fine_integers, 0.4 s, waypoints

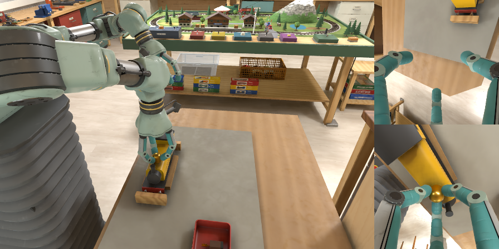R 492 25 109, 0 0 -100, 48 -88 0, 19, tips 0 -18 146, 15 8 146, -15 9 147. L 471 303 205, 50 -24 -83, -74 -61 -28, 83, tips 0 50 147, 42 -25 146, -43 -25 146. Base. Camera 660 -509 574, -13 83 -55, 99 14 -1
49162,2530,10879,-30414,-7812,59,1865,0,-1754,14647,1525,845,14616,-1453,883,14655,47136,30271,20484,-26477,13794,-9013,8319,0,4970,14653,4246,-2474,14614,-4324,-2498,14611,0,0,0

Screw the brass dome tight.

49209,2559,10947,-30025,9386,-7,409,0,-533,14090,-67,87,13759,78,-191,13744,47155,30270,20475,-26479,13793,-9012,8326,0,5024,14653,4264,-2473,14608,-4313,-2496,14618,10,1,-2
